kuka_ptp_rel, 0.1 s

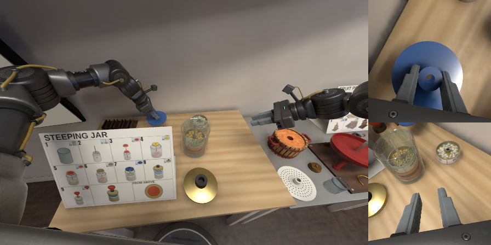R joints 101 64 -99 112 -40 20 -101, 535 -247 209, 26 72 -64, 94 -34 -1, 26. L joints 97 34 -104 81 -57 14 -103, 645 210 103, 18 -38 -91, -90 -43 0, 32. Torso joints 700. Base. Head 5 45. Camera 131 8 579, 70 6 -71, 9 -100 0

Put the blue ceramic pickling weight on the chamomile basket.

R: GRIP(25.8)
L: PTP_REL {A1 1.87, A2 -0.52, A3 0.31, A4 2.18, A5 -0.76, A6 0.30, A7 2.21}
L: GRIP(0.2)
